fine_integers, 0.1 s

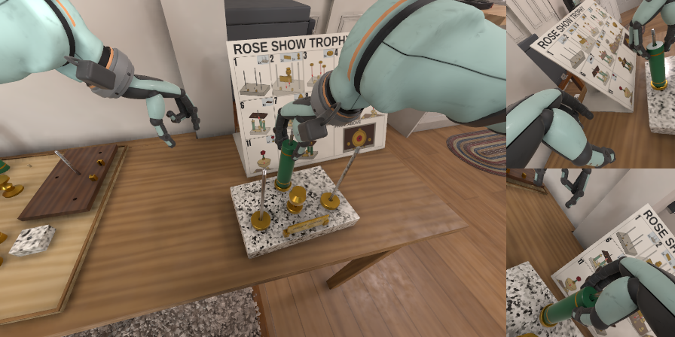R 575 -66 143, 0 1 -100, 89 45 1, 21, tips 13 21 104, 20 54 105, 5 55 105. L 602 129 160, -15 -20 -97, -85 52 2, 32, tips 13 -8 105, 13 -70 106, 6 -36 62. Base. Head 0 21. Camera 317 0 370, 68 0 -74, 0 -100 0
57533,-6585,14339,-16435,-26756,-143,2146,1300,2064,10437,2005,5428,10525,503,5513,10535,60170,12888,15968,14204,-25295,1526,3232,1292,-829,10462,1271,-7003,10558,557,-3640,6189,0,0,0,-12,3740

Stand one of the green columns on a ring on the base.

57557,-6605,14273,-16425,-26748,-136,787,1337,2210,10386,1957,5374,10475,506,5465,10486,60202,12886,15937,14202,-25290,1522,3259,1283,-827,10461,1273,-7021,10559,559,-3644,6157,-3,-14,-1,-5,3746
